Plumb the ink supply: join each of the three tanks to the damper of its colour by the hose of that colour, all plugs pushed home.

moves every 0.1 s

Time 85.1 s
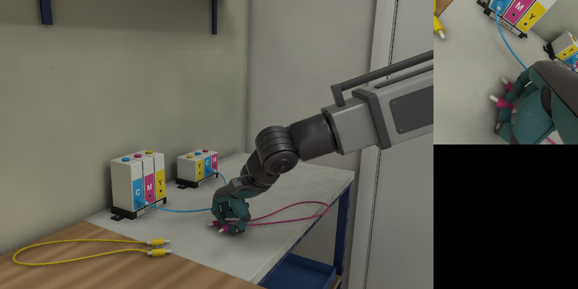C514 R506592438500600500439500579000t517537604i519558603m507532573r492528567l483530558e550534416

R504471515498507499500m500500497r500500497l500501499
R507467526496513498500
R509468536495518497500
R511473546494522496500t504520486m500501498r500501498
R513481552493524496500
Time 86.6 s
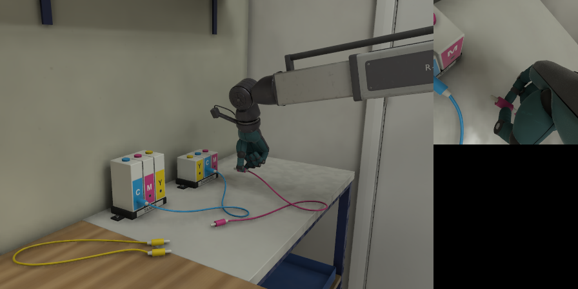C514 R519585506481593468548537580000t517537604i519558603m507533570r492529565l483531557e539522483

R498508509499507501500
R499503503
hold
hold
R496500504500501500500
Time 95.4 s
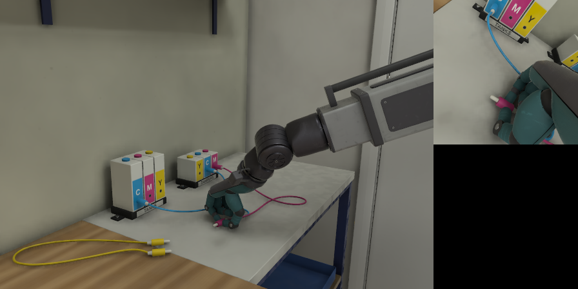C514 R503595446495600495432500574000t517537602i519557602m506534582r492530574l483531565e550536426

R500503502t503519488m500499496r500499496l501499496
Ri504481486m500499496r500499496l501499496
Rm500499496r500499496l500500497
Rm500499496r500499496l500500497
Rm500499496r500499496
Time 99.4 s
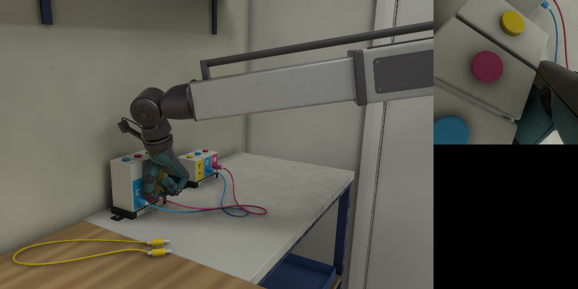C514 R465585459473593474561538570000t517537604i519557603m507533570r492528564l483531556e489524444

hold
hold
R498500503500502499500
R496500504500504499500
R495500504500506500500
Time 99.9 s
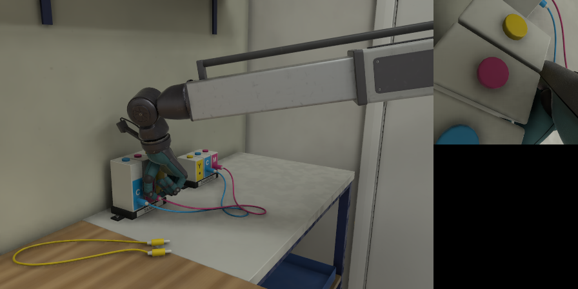C514 R465585460473593475563537568000t516538604i519557603m507533570r492528564l483531556e487524445

R496500504502507502500t505520483i504482487
R495499505503506503500
R495499505503505503500
R494500506503504503500
R494500506503502502500
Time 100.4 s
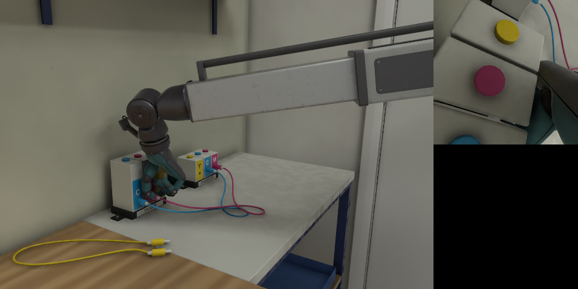C514 R463585461466593483569537563000t514538604i519557603m507533570r492528564l483531556e487525444

R495500505501501501500
hold
R497499504
hold
R497499504501499501500
R499499503502494502500
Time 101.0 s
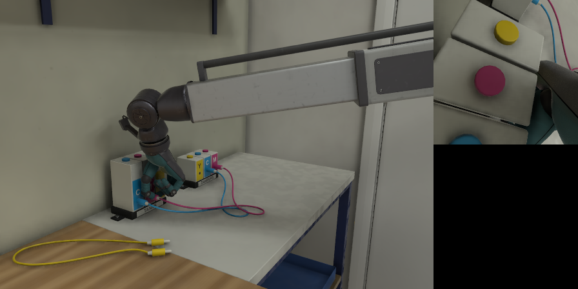C514 R463585461465592484567537564000t514538604i519557603m507533570r492528564l483531556e487525443

R502500501502489503500t508520482i504482488
R503500500502490503500
R504500500501494502500
R503499500500497501500
hold
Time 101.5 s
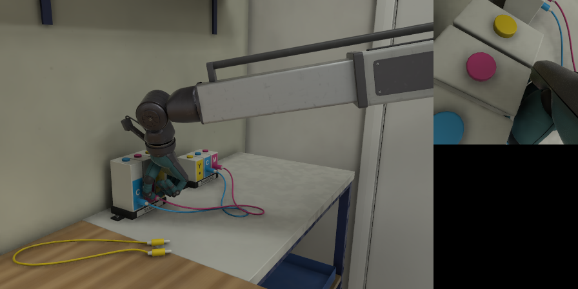C514 R463585460464591481557537573000t518537605i519557603m507533570r492528564l483531556e493525441

R502499501
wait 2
R499499503500502500500
R497499504500503499500t504518487i503487492
Rt502506496i501495498r500500499
R500499502t501499500i500500499r500499500
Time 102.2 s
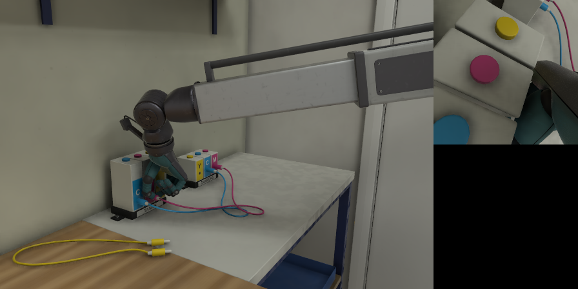C514 R463585461465592482559537572000t517537605i519558604m507533570r492529564l483531556e491525442

R502494501i500500499r499500500
R505487500t501499500i500500499r500500499
R511479495499499500500t501498500i500501500r500501500
R516474489500496500500t500496500i499504501m500502505r500501505l500501504
R517477486501489499500t500493499i499507501m500501510r500501506l500500508
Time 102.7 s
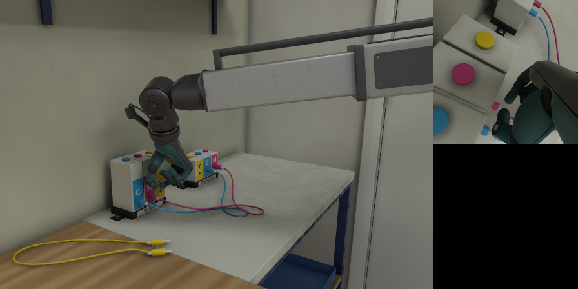C514 R466578459465592481558537572000t518535605i519559604m507533570r492529565l483531557e496518439

R515482485501482498500t500493500i499508501m500500510r500500504l500500509
R510491486501475498500i499505501m500502509r499502507l500500505
R506497488502469498500t500499500r499502506
R504499490502467498500m500501503l500501502
R503500490502466498500m500501503r500501503l500501505
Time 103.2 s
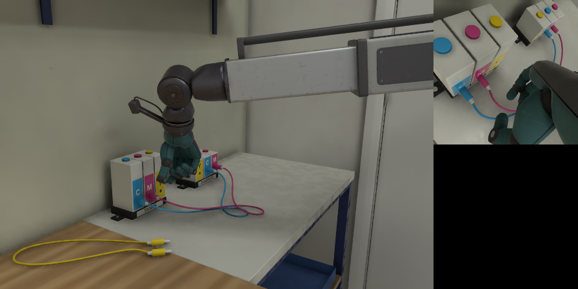C514 R473572450481594471518533593009t518528604i518567605m507535584r491531576l482532566e506513433

R503501489503466499500
R502501488503466500500m499501502
R502501488503466500500
R501501488503467500500l500500501
R500501488503467500500
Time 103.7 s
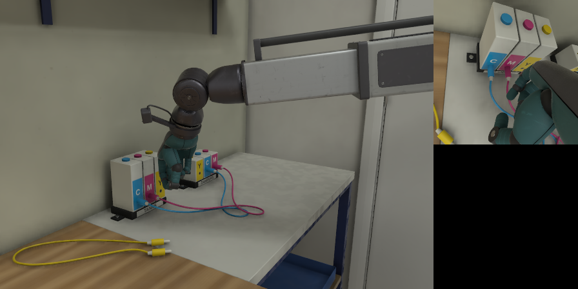C514 R474573443502596471458527587009t518528604i518567605m506536586r491532578l482532570e513514431

R500502487503466501500
R500502487502466502500
R499502488502466502500
R498502488502466502500
R498502488502466503500
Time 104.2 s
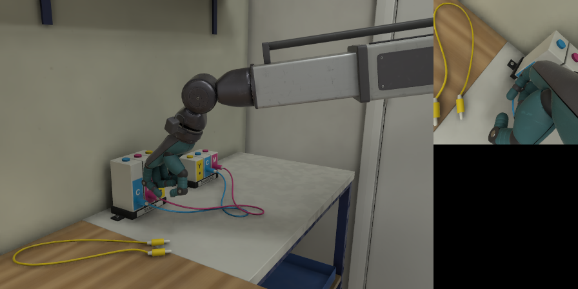C514 R474574437514597482417522551009t518528604i518567605m506536586r491532578l482532570e517516431

R497503488501466503500
R497503489501467503500
R496504490500466503500
R496504490500466503500
R496504491500466503500
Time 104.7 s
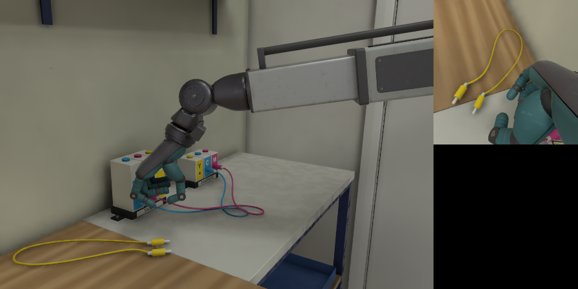C514 R472576430516599497402515485009t518528604i518567605m506536586r491532578l482532570e515518434

R496504491499466503500
R496504492498466503500
R496504493498466503500
R496504493498466503500
R496505494497466503500
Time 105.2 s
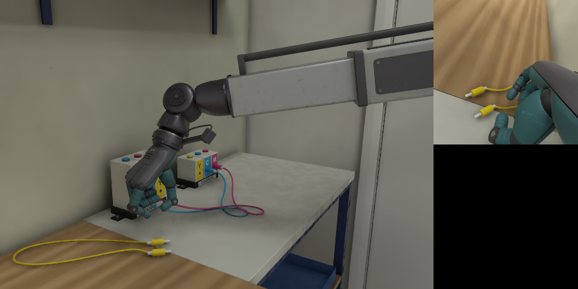C514 R469579425509599505430510429009t518528604i518567605m506536586r491532578l482532570e506522439

R496505496497466502500
R496505497497466502500
R497506497496466502500
R499507498496467501500
R499506500497470500500
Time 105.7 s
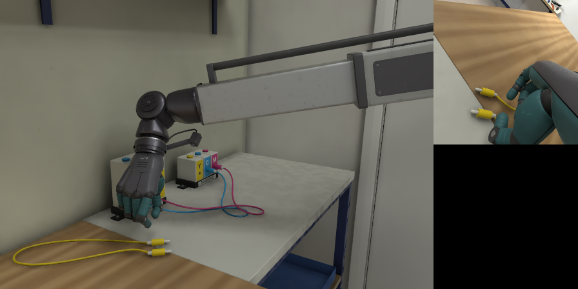C514 R467582423501600503486503401009t518528604i518567605m506536586r491532578l482532570e491526443

R500505500497474500500
R500504501497481500500
R500502501498489499500
R500501501500495499500
R501500501
